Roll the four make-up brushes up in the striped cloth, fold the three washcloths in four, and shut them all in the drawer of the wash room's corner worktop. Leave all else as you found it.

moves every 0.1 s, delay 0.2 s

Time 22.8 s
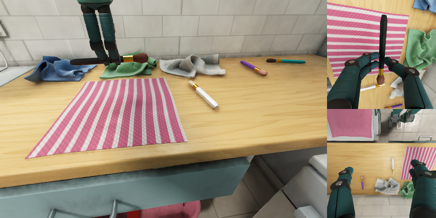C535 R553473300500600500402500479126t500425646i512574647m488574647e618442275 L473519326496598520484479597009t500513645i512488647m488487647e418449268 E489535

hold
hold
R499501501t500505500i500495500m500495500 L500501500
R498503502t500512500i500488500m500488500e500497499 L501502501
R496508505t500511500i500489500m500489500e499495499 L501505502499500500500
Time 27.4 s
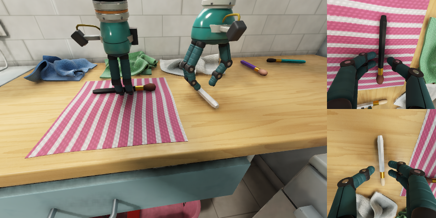C535 R526535329500600500404500472031t500475645i512523646m488523646e592472294 L476539332497599513485486598027t500522646i512479647m488479647e427462273 E489535

R500506500
R500505500
R500503500
hold
hold
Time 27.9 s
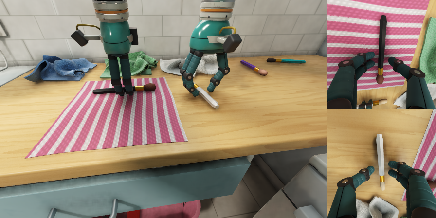C535 R525539329500600500404500472031t500475646i512523647m488523647e592474294 L476539332497599513485486598030t500524646i512477647m488477647e427462273 E489535

R500500500t500504500i500496500m500496500
Rt500505500i500495500m500495500 L500498500
R500501500t500505500i500495500m500495500 L500494499
Rt500505500i500495500m500495500 L500490499
Rt500505500i500495500m500495500 L499487499
R500501500t500505500i500495500m500495500 L498485498
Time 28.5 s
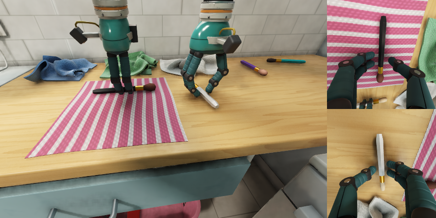C535 R525540329500600500404500472022t500480646i512519647m488519647e592474294 L476537332497599513485486598030t500524646i512477647m488477647e427462273 E489535

Rt500505500i500495500m500495500 L494484497
Rt500505500i500495500m500495500 L488484495
Rt500501500i500499500m500499500 L478485493
Rt500505497i500497498m500497498 L470485490
Rt500509496i500494497m500494497 L465484489
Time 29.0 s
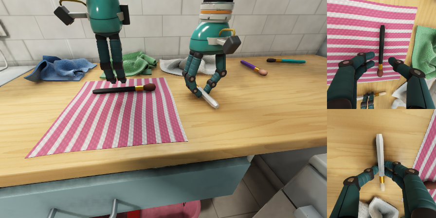C535 R525540329500600500404500472011t500485646i512513647m488514647e592474294 L472529330497599514485486598030t500524646i512477647m488477647e423457271 E489535

Rt500511495i500492497m500492497 L462484489
Ri500492497m500492497 L462484488
L463486488
L468488490
L474490492e482491484
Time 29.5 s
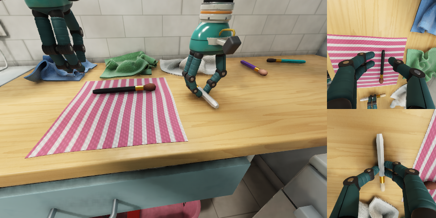C535 R525540329500600500404500472010t500487645i512513646m488513646e592474294 L453520324497599514485486598030t500524646i512477647m488477647e406451262 E489535

L484493495
L491496497
hold
hold
hold
